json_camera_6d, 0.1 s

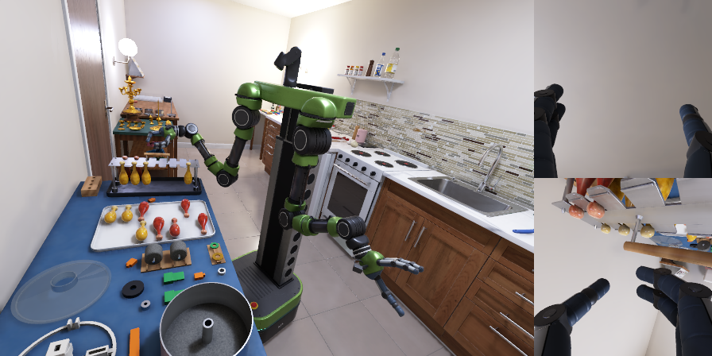R -594 -184 1247, -39 58 -72, 85 53 -3, 30, tips 0 -24 146, 12 23 147, -12 22 146. L 388 312 666, 48 34 -81, -11 94 33, 126, tips 0 75 145, 12 -74 147, -12 -74 147. Base. Camera 652, 15 -91 -39
{"right": {"position": [-0.594, -0.184, 1.247], "rotation": [-0.362, 0.623, 0.693, 0.847, 0.530, -0.033], "gripper": 0.030, "thumb": [0.000, -0.024, 0.146], "index": [0.012, 0.023, 0.147], "middle": [-0.012, 0.022, 0.146]}, "left": {"position": [0.388, 0.312, 0.666], "rotation": [-0.869, 0.067, -0.490, -0.111, 0.939, 0.325], "gripper": 0.126, "thumb": [0.000, 0.075, 0.145], "index": [0.012, -0.074, 0.147], "middle": [-0.012, -0.074, 0.147]}, "base": [0.000, 0.000, 0.000]}

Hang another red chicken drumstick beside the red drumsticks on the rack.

{"right": {"position": [-0.564, -0.160, 1.187], "rotation": [-0.435, 0.446, 0.782, 0.792, 0.602, 0.097], "gripper": 0.029, "thumb": [0.000, -0.024, 0.146], "index": [0.012, 0.023, 0.147], "middle": [-0.012, 0.022, 0.146]}, "left": {"position": [0.388, 0.312, 0.666], "rotation": [-0.870, 0.067, -0.489, -0.110, 0.939, 0.324], "gripper": 0.126, "thumb": [0.000, 0.075, 0.145], "index": [0.012, -0.074, 0.147], "middle": [-0.012, -0.074, 0.147]}, "base": [0.000, 0.000, 0.000]}
